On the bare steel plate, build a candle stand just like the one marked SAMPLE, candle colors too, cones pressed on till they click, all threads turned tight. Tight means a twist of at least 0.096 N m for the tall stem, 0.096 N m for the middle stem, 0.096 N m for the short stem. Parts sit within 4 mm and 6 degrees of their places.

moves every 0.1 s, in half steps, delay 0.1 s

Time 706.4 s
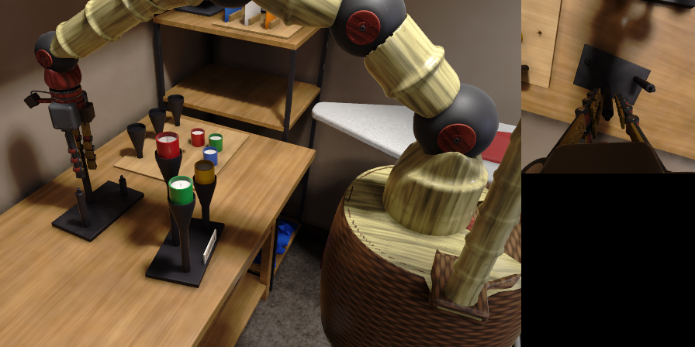C535 R402650463500600500506500400027e492531435

R504496502500380500500
R503496500500380500500
R503496500499380501500
R504498502499380501500
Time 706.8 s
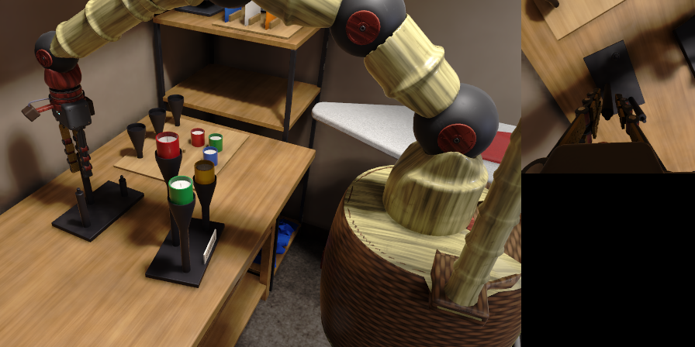C535 R402650463501600500577499436027e492532435

R504498502500380500500
R504496502501380501500
R503496500500380500500
R503496500499380501500
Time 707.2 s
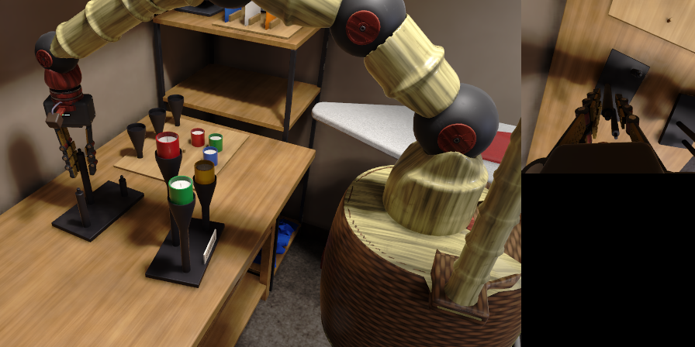C535 R402650463501600500599499514027e492532435

R501496501499380501500
R503496503500378500500
R504496502501378501500
R503496500500380500500
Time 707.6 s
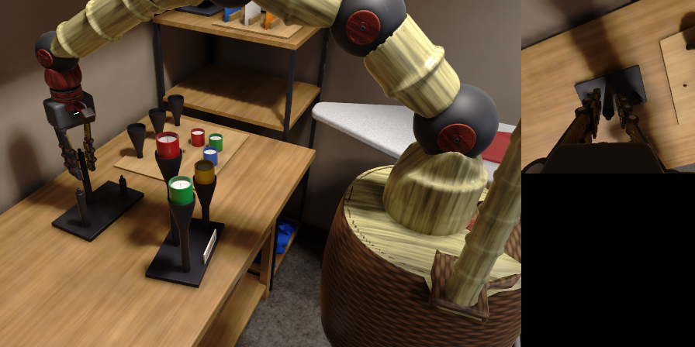C535 R402650463501600500556500583027e492532435

R503496500499380501500
R503496500500380500500
R504498502501380501500
R503496500501380501500
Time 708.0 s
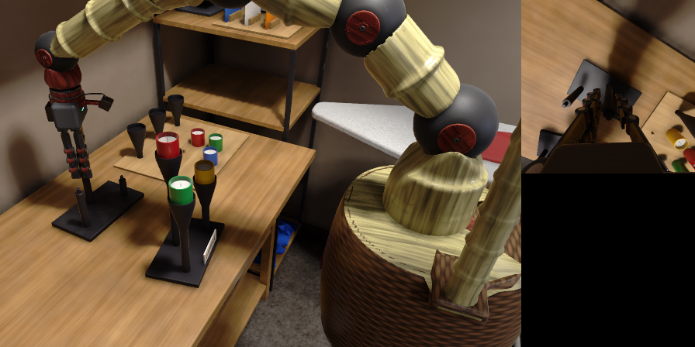C535 R402650463501600499476501597027e492532435

R504496502499380501500
R503496500499380501500
R503496503500380500500
R503496500500380500500
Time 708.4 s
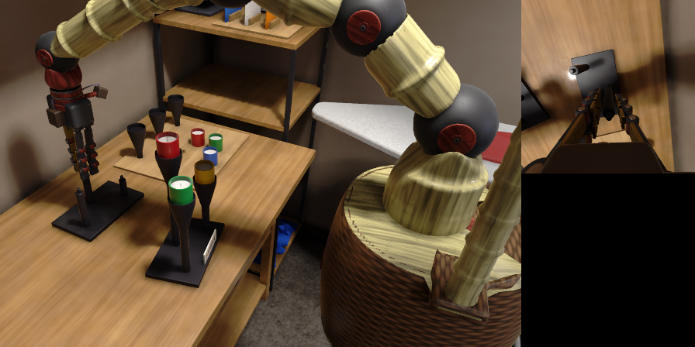C535 R402650463500600499412501548027e492532435

R503496500500380500500
R503496500499380501500
R504496502500386503480
R504496502500420503500
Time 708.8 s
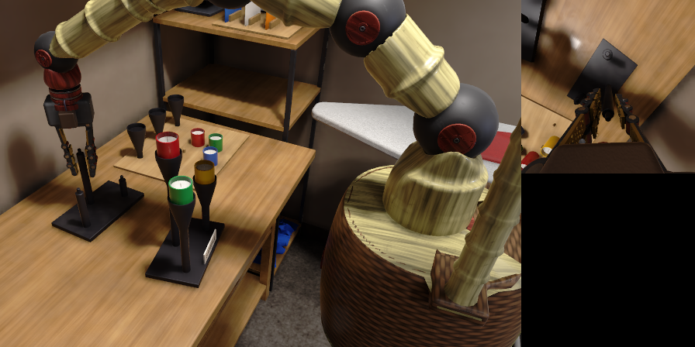C535 R402650463501600500405501467027e492532435

R504496502500458500500
R501496501500486500500
hold
hold
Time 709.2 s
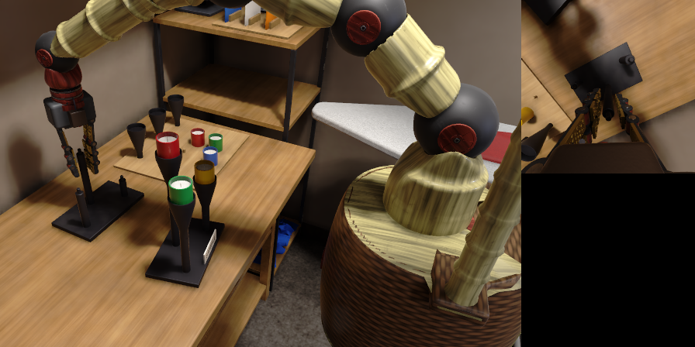C535 R402650463501600500425500434027e492532435

hold
hold
hold
hold
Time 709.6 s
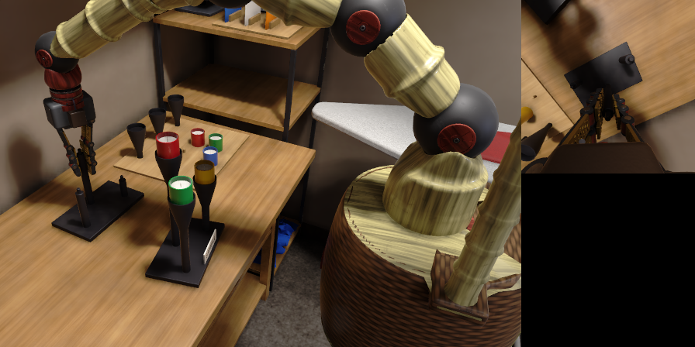C535 R402650463500600500425500434016e492532435

R506496500500546500500
R504496502500592500500
R504496502499618499500
R506496500499620499500
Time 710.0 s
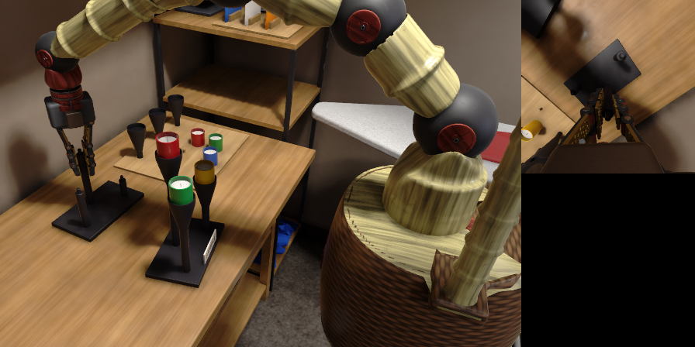C535 R402650463500600500409500459016e493531435

R506496500499620499500
R506496500500620500500
R506496500500622497500
R506496500500622497500
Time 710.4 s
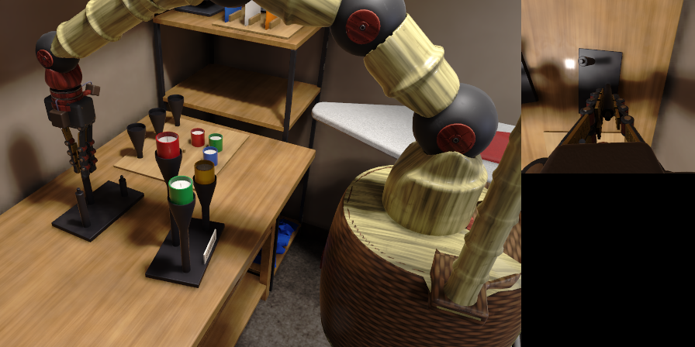C535 R402650463500600500408500540016e493531435

R506496500499620499500
R506496500500620500500
R504496499499620499500
R504494499499620499500
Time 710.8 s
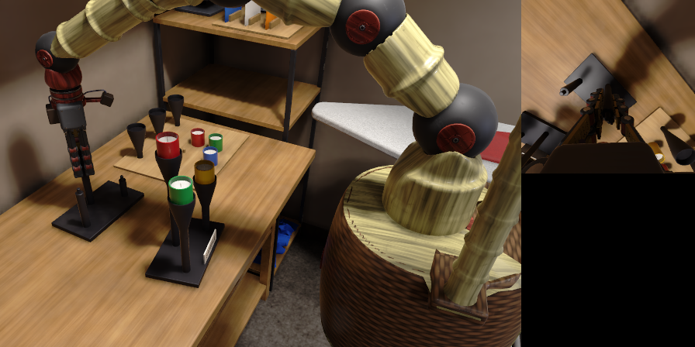C535 R402650463500600500468500595016e493531435

R504494499499620499500
R504494499499620499500
R504494499499620499500
R504494499499620499500
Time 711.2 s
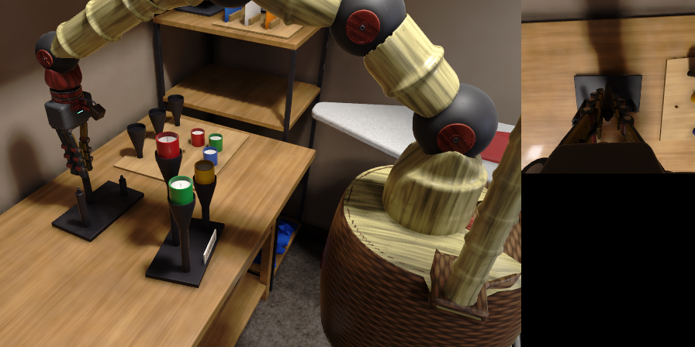C535 R402650463500600500548500588016e493531435

R504494499499622499500
R504494499500622500500
R504494499500620500500
R503494497499620499500
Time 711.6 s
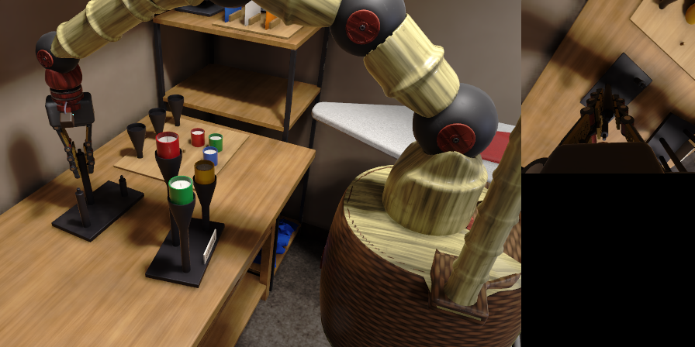C535 R402650463500600500597500523016e493531435

R503494497499620499500
R504494499499620499500
R504494499499620499500
R503494500499620499500
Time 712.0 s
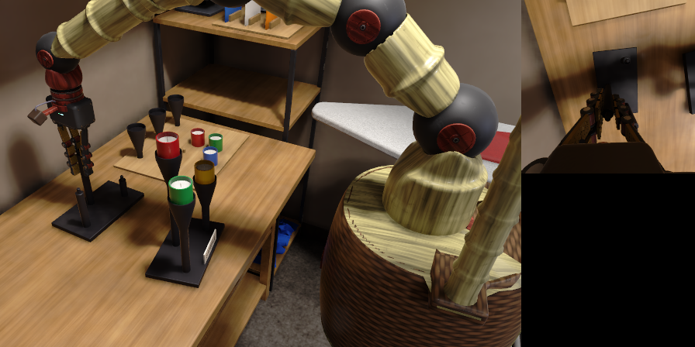C535 R402650463500600500583500444016e493531435

R503494500499622499500
R503494500499614499512
R503494500499580499500
R503494500499542499500
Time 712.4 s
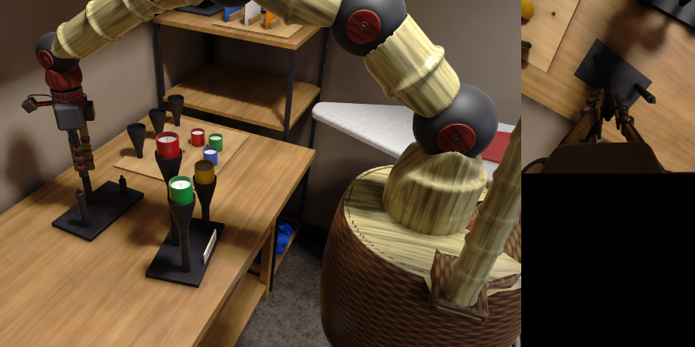C535 R402650463500600500507500400016e493531435

hold
hold
R503498500500500500500
hold
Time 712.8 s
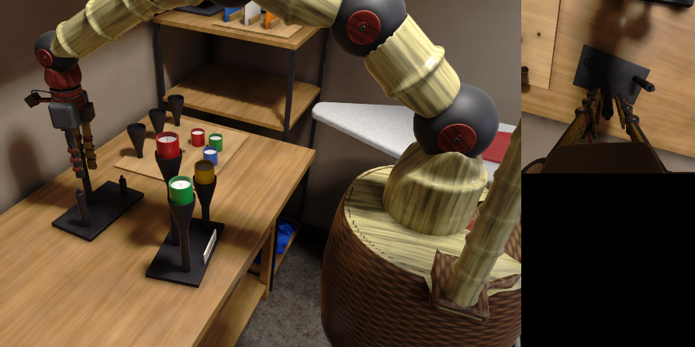C535 R402650463501600500496500400028e492532435

hold
hold
R504496502
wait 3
R503496500500454500500
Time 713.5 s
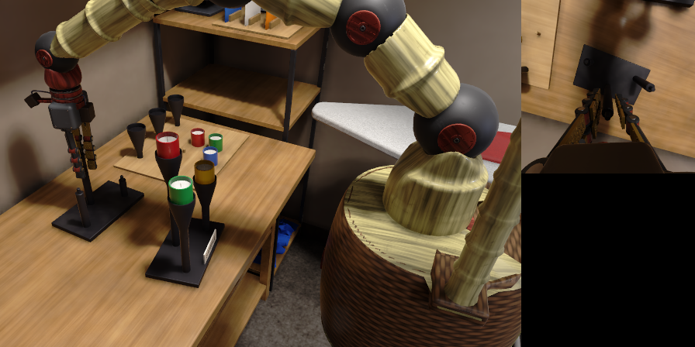C535 R402650463501600500496500400028e492532435

R503496500500408500500
R503496500499382501500
R504496502499380501500
R504496502499380501500
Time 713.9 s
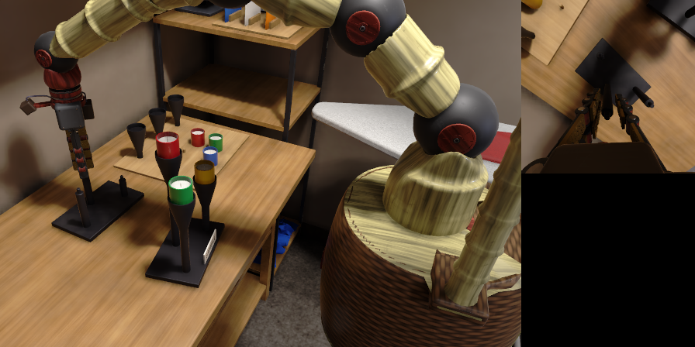C535 R402650463501600500545499410028e492532435

R504496502501380501500
R503498500501380501500
R503496500500380500500
R501496501500380500500
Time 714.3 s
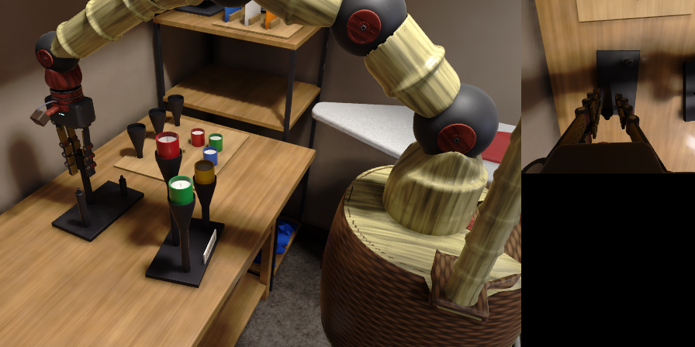C535 R402650463500600500596500473028e493531435

R503496503499380501500
R504498502499380501500
R504496502500380500500
R503496500500380500500
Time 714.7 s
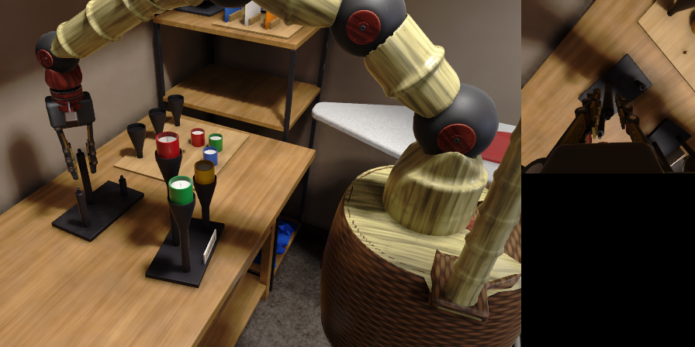C535 R402650463500600499585500553028e493531435

R503496500500380500500
R503496500500380500500
R504496502500380503500
R503496500499380501500
